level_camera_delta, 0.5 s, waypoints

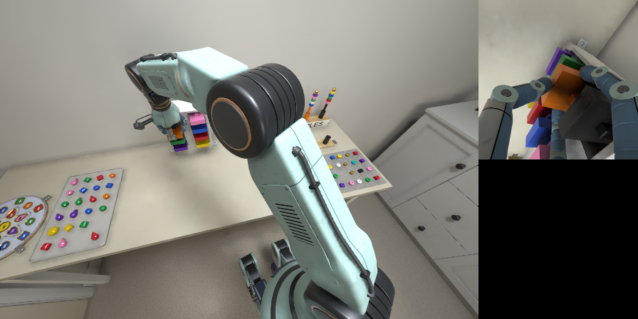R -253 440 468, -9 98 19, -21 -20 96, 47, tips 0 -17 148, 36 18 151, -33 19 151. Base. Camera 612, 0 79 61, 100 0 0

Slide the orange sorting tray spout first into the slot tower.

R500500500500500500499t500509499i503501500m496503500 B500500500
